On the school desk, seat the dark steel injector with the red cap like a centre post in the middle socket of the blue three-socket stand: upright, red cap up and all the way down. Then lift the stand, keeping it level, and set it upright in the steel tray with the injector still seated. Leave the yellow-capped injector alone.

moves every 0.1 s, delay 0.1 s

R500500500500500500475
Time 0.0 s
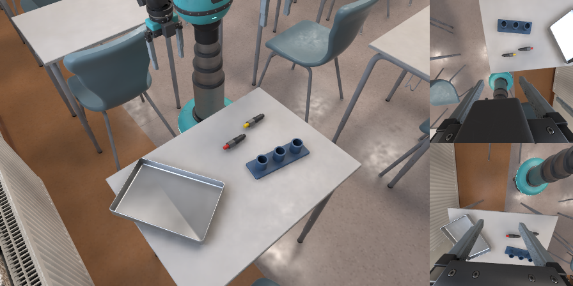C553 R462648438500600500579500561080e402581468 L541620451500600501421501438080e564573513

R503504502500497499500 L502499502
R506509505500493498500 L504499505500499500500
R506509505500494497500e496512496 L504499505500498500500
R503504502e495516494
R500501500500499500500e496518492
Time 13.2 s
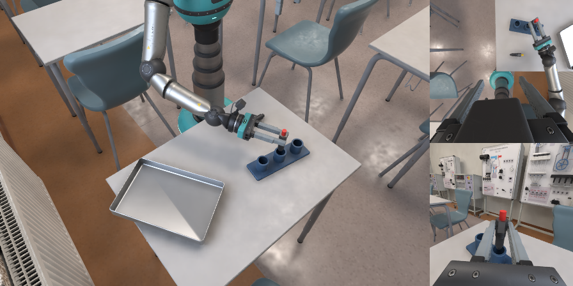C553 R553690395593508463463499407026e445669456 L551618462500600500429500430080e573572524

R502520500
R500518500
R500513499
R500508500
R500504500
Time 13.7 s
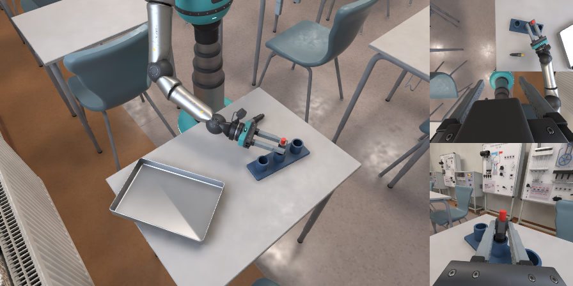C553 R554700395593509464464499407026e451672459 L551618462500600501429500430080e573572524

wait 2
R500500500
R500502500
R500503500
R500500500
hold
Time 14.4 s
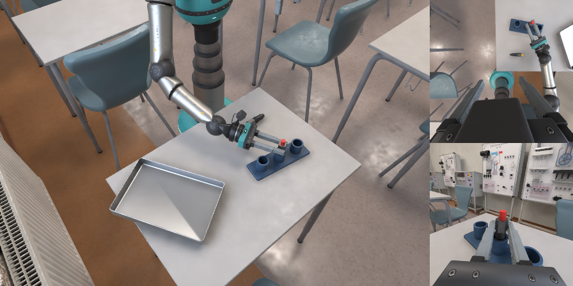C553 R554701395593508464464499407026e452672459 L551618462500600500429500430080e573572524

hold
hold
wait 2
R500500500500500500510
R500500500500500501509
hold
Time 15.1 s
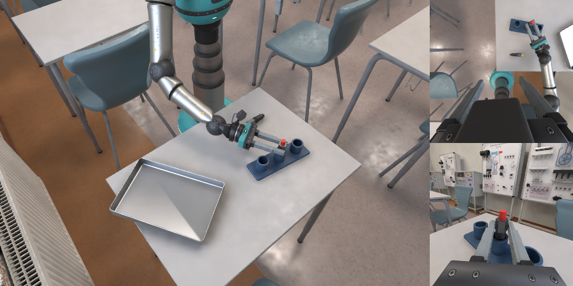C553 R554701395593509464464499407032e452672459 L551618462500600500429500430080e573572524

hold
R500500500500500500525
R501501501501498503500
R502501501502496507500
R502502502502492513500
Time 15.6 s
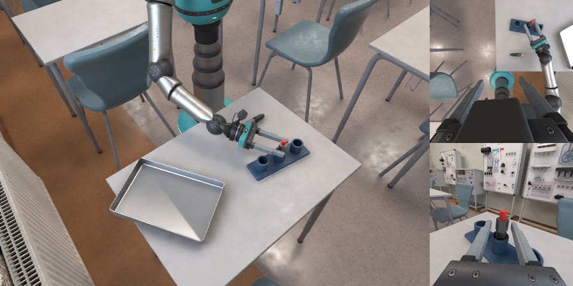C553 R554701395593513466465499406049e451671458 L551618462500600500429500430080e573572524

R502505503503489518500
R500508502504488522500e502450461
R499510502505487524500e513451467
R498513502505487524500
R498515501505488523500
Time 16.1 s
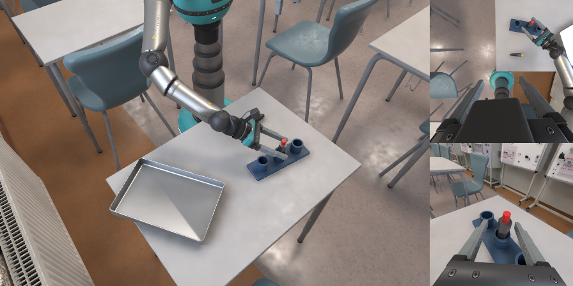C553 R555704395587547486487496401060e451650441 L551618462500600500429500430080e573572524

R499518502504489520500
R499519501502491516500
R499517501501494511500
R500513501501497506460
R500507501501499502460
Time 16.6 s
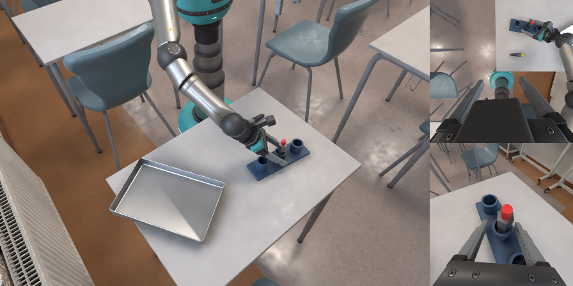C553 R554712396571570502503500400060e466641437 L551618462500600500429500430080e573572524

R500503501500499501460
R500500500500500500460
R501500500500500500460
hold
hold
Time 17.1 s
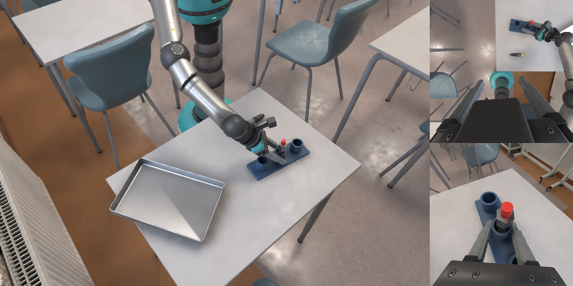C553 R554714396570571503504500400040e468642438 L551618462500600500429500430080e573572524

hold
R500493501
R499485500
R492473495500503499500
R481467491500506500500
R466470484500509500500
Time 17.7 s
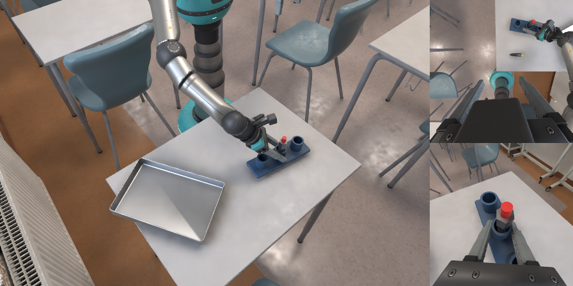C553 R553708395570571502502500400039e464638435 L551618462500600501429500430080e573572524

R455478479501512499500
R447487475501515499500
R445492474500516500500e458484503
R445495474500516500500e463485505
R445496474500516500500
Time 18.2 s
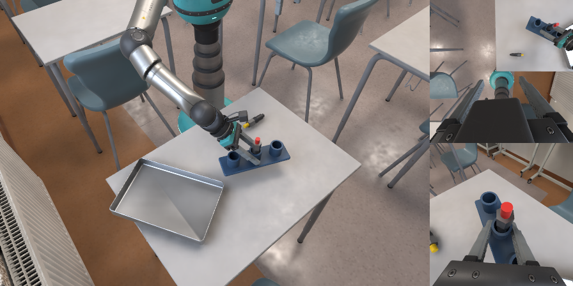C553 R528698384569571485478500402039e441627434 L551618462500600501429500430080e573572524

R443498473500517500500
R443498472500517500500
R443500473500517500500
R442502472500517500500
R443503473500517500500
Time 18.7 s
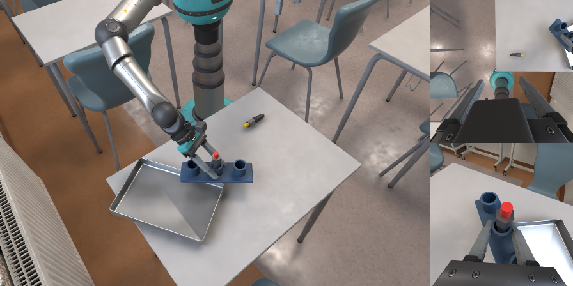C553 R498698369561571464449500414039e425623439 L551618462500600501429500430080e573572524

R445503474500517500500
R448507476500515500500
R455512479500512501500
R468519485500508501500
R482522491500505500500
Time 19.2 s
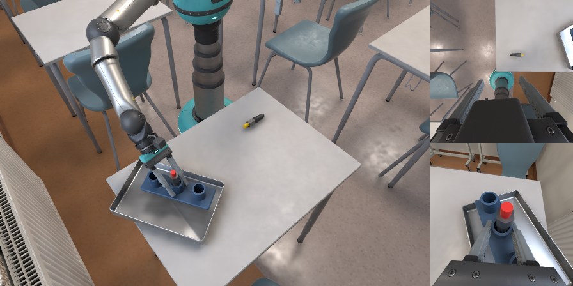C553 R469702357548571449427500432039e419625442 L551618462500600500429500430080e573572524

R492519496
R498512499
R499505500
hold
hold
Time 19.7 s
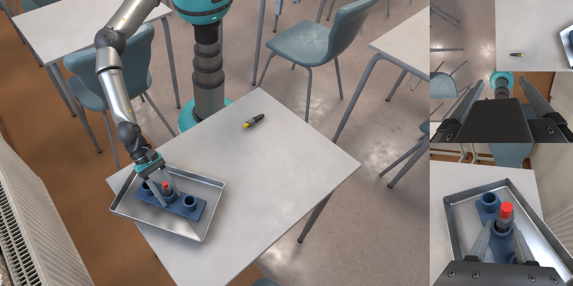C553 R464711354546572447424501435039e422632442 L551618462500600501429500430080e573572524

hold
R500499500499500500500
hold
R500500501
R500501500499500500500
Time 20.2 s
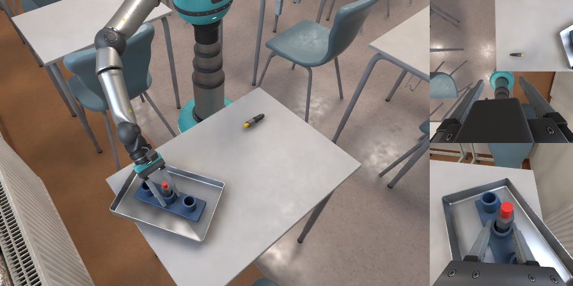C553 R464711354545571447424500435039e422632442 L551618462500600501429500430080e573572524

R500503500
R500503500
R500502500
R500503501
R500499500
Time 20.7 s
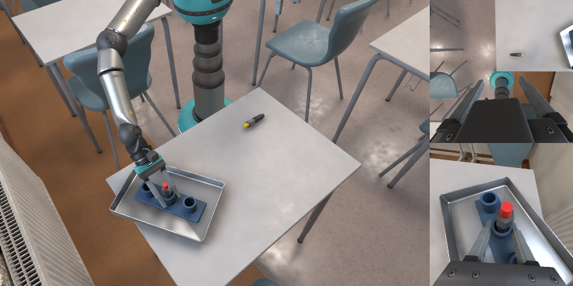C553 R464712354545571446424499435039e423633442 L551618462500600500429500430080e573572524

R500499501
hold
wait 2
R500499500
R500500500500500500510
R500500500500500500509
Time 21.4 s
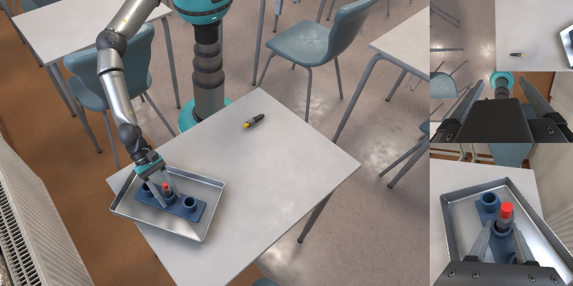C553 R464712354545571446424499435039e422633442 L551618462500600501429500430080e573572524

hold
hold
R500500501500500500512
R498496503
R495490506
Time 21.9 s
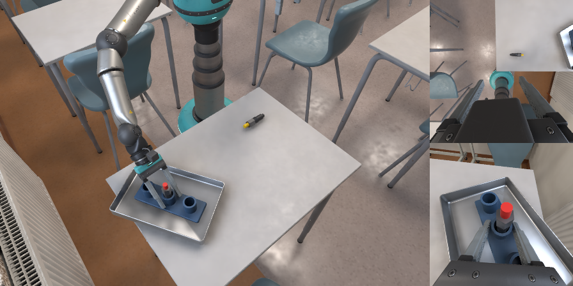C553 R464712354545571446424499435053e422633442 L551618462500600500429500430080e573572524

R491480510
R488471515
R486462517
R487456517
R489454516
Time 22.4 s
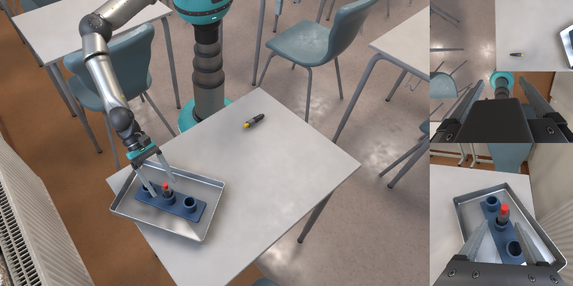C553 R459699360545570445424499435060e411622447 L551618462500600501429500430080e573572524

R490453514
R492460510
R494472506
R497485503
R500494501500499500500
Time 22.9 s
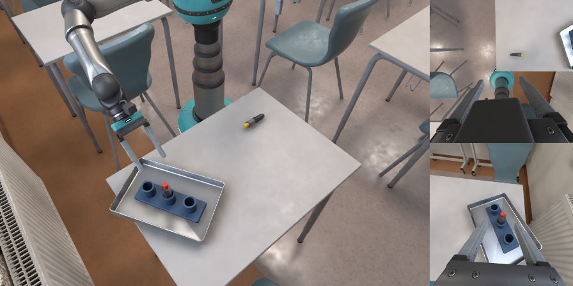C553 R454678366545571445423499436060e399616458 L551618462500600501429500430080e573572524

hold
hold
hold
hold
hold
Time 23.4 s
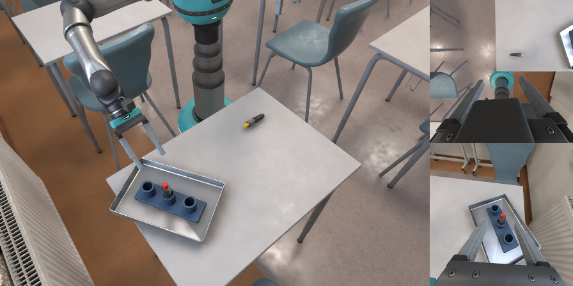C553 R454676366545571446424499435060e399616459 L551618462500600501429500430080e573572524

hold
hold
hold
hold
hold
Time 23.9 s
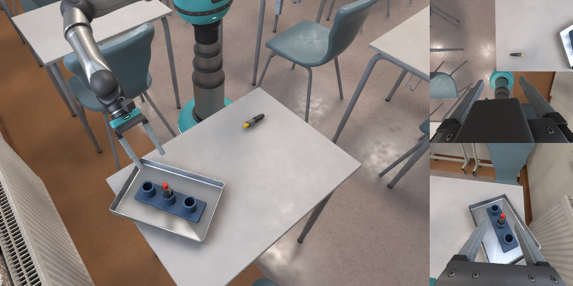C553 R454676366545571446424499435060e399616458 L551618462500600500429500430080e573572524

done
